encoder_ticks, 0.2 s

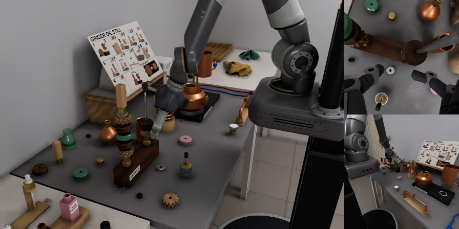R joints -25 20 6 137 103 -13 6, 470 195 935, 38 4 -92, 25 -97 6, 58, tips 0 -51 176, 30 125 157, 0 30 160, -30 124 157. Torso joints 802. Base. Camera 17 1076 1477, 36 -82 -44, -91 -41 0
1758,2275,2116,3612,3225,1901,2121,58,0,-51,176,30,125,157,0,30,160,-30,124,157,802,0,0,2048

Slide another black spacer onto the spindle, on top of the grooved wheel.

1644,2328,2111,3591,3261,1784,2293,41,0,-39,162,30,125,157,0,24,160,-30,125,157,802,0,0,2048
